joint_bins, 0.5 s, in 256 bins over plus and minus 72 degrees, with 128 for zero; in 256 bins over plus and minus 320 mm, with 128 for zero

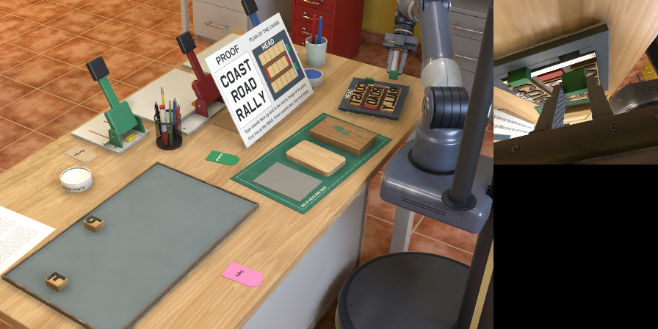R joints 57 68 41 13 109 19, 369 -397 77, -15 62 -77, -97 -23 0, 29. Torso joints 445. Base. Camera -407 1691 1189, 45 -68 -57, -83 -55 0

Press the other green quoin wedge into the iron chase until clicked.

128 128 129 128 127 128 46 128 128 128 128
